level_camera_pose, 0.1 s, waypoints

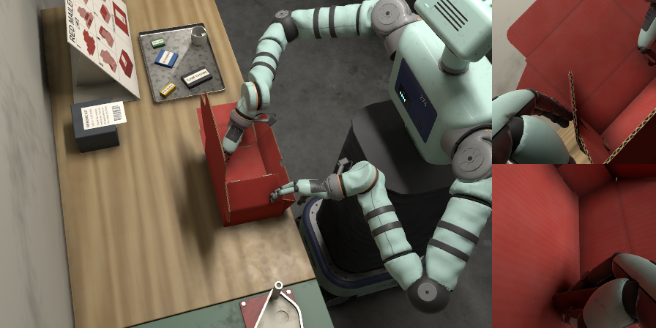R 9 1201 784, -29 95 10, -39 -2 -92, 0, tips 9 37 102, 17 46 104, 4 48 102. L 174 1134 613, -52 85 -3, 85 52 11, 77, tips 12 5 105, 15 -85 105, 4 -84 106. Base. Camera 1216, 5 85 53, 100 -6 0
R502800446471595510461498408000t500500500i500500500m500500500 L543783403448585497585552511077t500500500i500500500m500500500 B500500500

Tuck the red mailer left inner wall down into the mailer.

R502804446472596511462499408000t508526485i500482490m500496498 L543784404448585496585552510077t500499500i505500500
